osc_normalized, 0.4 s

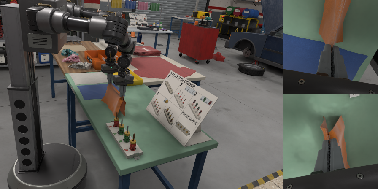R 489 -224 140, 0 0 -100, -94 -34 0, 2. L 422 -36 141, 1 0 -100, -94 -34 -1, 2. Base. Camera 360 -1425 697, 18 89 -41, 98 -15 11

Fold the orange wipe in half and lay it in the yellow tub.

[-0.004, 0.003, 0.250, 0.000, 0.000, 0.000, 1.00, 0.002, -0.005, 0.247, 0.000, 0.000, 0.000, 0.97, 0.000, 0.000, 0.000]
